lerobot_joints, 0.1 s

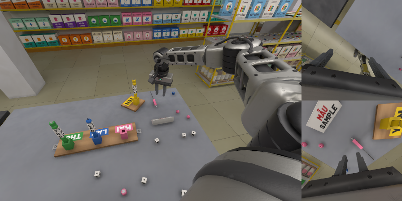R joints 88 59 -105 70 -90 73 -109, 505 -447 76, 4 -7 -100, 86 51 0, 29. L joints 99 78 -92 110 -86 95 -147, 385 371 202, 0 0 -100, 0 -100 0, 110. Torso joints 466. Base. Camera 106 -54 498, 59 -48 -65, -63 -78 0
{"right_j1.pos": 88.4, "right_j2.pos": 58.8, "right_j3.pos": -104.7, "right_j4.pos": 70.4, "right_j5.pos": -89.6, "right_j6.pos": 73.1, "right_j7.pos": -108.6, "right_grip.pos": 26, "left_j1.pos": 99.1, "left_j2.pos": 77.6, "left_j3.pos": -92.4, "left_j4.pos": 110.0, "left_j5.pos": -85.9, "left_j6.pos": 95.4, "left_j7.pos": -147.4, "left_grip.pos": 100, "t1.pos": 466.0, "forward.pos": 0.0, "left.pos": 0.0, "turn_left.pos": 0.0}

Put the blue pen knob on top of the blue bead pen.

{"right_j1.pos": 86.1, "right_j2.pos": 61.4, "right_j3.pos": -105.3, "right_j4.pos": 67.1, "right_j5.pos": -95.0, "right_j6.pos": 66.0, "right_j7.pos": -118.5, "right_grip.pos": 26, "left_j1.pos": 99.1, "left_j2.pos": 77.6, "left_j3.pos": -92.4, "left_j4.pos": 110.0, "left_j5.pos": -85.9, "left_j6.pos": 95.4, "left_j7.pos": -147.4, "left_grip.pos": 100, "t1.pos": 466.0, "forward.pos": 0.0, "left.pos": 0.0, "turn_left.pos": 0.0}
